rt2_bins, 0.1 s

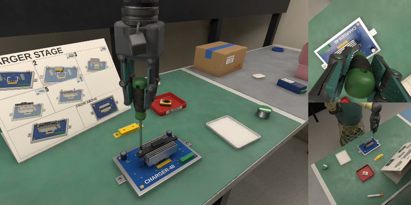R 690 45 242, 1 1 -100, 62 78 1, 31. Base. Camera 341 163 440, 79 -34 -51, -38 -92 3

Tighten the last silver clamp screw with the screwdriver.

0 128 127 128 128 128 171 204 128 128 128
